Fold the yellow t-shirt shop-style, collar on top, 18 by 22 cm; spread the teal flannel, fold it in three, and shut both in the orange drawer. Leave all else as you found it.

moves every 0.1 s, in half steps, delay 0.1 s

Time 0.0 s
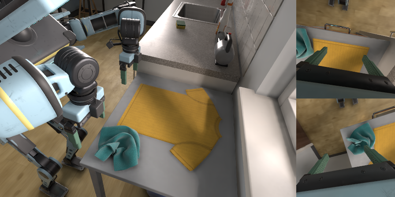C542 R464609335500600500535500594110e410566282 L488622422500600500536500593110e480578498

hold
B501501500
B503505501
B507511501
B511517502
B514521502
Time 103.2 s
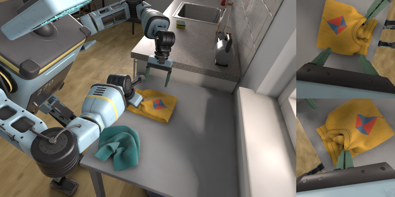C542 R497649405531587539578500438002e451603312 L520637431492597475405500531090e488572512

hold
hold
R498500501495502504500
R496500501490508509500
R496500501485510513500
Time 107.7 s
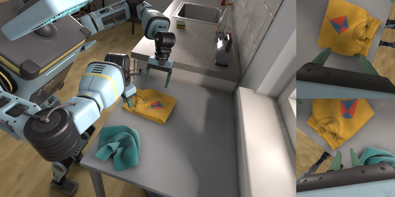C542 R488637393517598512560500420027e452588314 L520638430493597477405500531090e489571510

R487480460 L503508491506500498500
R486482456 L503508491506500498500
R485484454500498500503 L503510491506500498500
R483486455 L503512491508500497500
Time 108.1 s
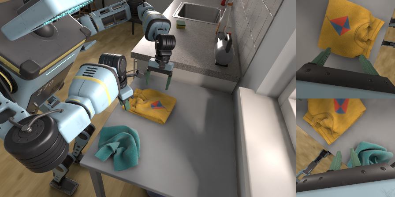C542 R485633385517598512560500420027e447586306 L521639428494598481405500531090e490571506

R482488453 L503512491508500497500
R482492451 L503512491506500498500
R482494451 L504512492506500498500
R480498452 L502512493508500497500
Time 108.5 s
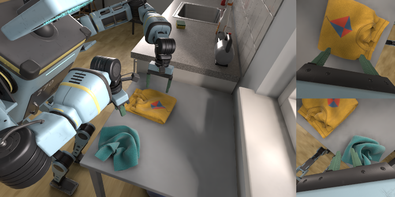C542 R481630374517598513561500421030e440586297 L522642426495599486405500531090e492570502

R479500450501498502500 L502514493508500497500
R479502450e456500462 L502514493506500498500
R480504452500500500503 L503514495506500498500
R479506454 L501514496
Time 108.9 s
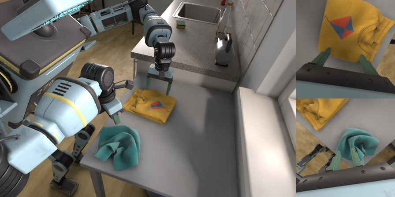C542 R477630363516598513562500421030e431587289 L522645424497600491405500531090e494570498

R476508453 L499516496502500499500
R477508455500498500500 L501516496
R477510455 L501516496
R477514457 L501516496
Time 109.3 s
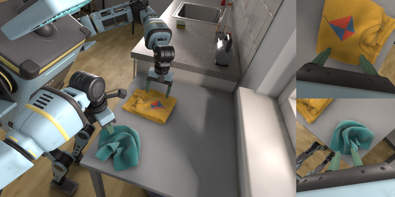C542 R472631353517598513562500422033e421589282 L522648423497600493405500531090e495571496

R479514461 L499516496
R479514463 L499516498
R480514465500500500503 L499516498
R480516466 L499516498
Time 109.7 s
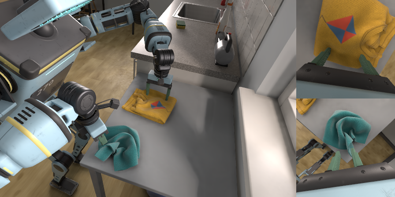C542 R468634344517598513562500422033e412591277 L522652423497600493405500531090e495573495

R484516471 L499514498
R490510482
hold
hold
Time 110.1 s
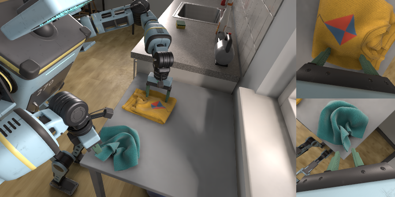C542 R464637338517598513562500422036e404593274 L522654422497600493405500531090e496574494

hold
hold
L500504500
L500506500
L500506500
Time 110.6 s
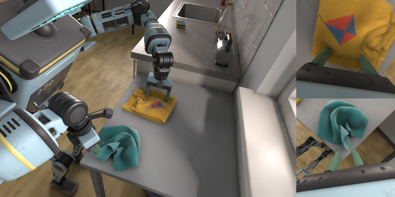C542 R464637338517598513562500422036e404593274 L522655422498600493405500531090e496574494

L500506500
L500506500
Le500494494
hold
hold
